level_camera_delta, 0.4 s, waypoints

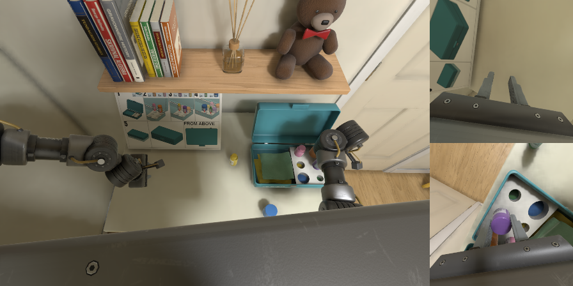R 432 757 342, 0 100 0, -73 0 -69, 37. L -259 733 295, 0 93 37, 3 37 -93, 32. Base. Head -6 60. Camera 1619, 0 87 50, 100 0 0

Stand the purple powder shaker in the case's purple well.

R500504500500500500492 L500500500 B500500500
